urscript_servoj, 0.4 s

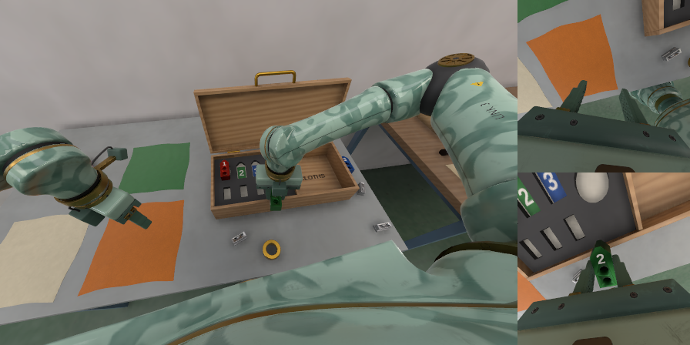R joints 95 35 -112 124 103 -86 131, 345 -128 134, -1 -1 -100, -27 -96 1, 32. L joints 113 57 -118 134 -118 88 -167, 338 230 202, 0 0 -100, -58 -81 0, 60. Torso joints 387. Base. Head -14 54. Camera 120 -18 593, 56 -14 -81, -25 -97 0
servoj([1.6637, 0.6093, -1.9562, 2.1626, 1.7999, -1.4983, 2.2919]) # right
rq_move(182) # right
servoj([1.9649, 0.9926, -2.0677, 2.3354, -2.0571, 1.5305, -2.9080]) # left
rq_move(116) # left
set_torso([0.387])
set_base([0.000, 0.000, 0.0000])
set_head([-0.2506, 0.9495])

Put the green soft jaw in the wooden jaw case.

servoj([1.6319, 0.4527, -1.8818, 1.8137, 1.9037, -1.5087, 1.9873]) # right
rq_move(254) # right
servoj([1.9647, 0.9940, -2.0679, 2.3352, -2.0566, 1.5297, -2.9093]) # left
set_base([0.000, 0.000, -0.0002])
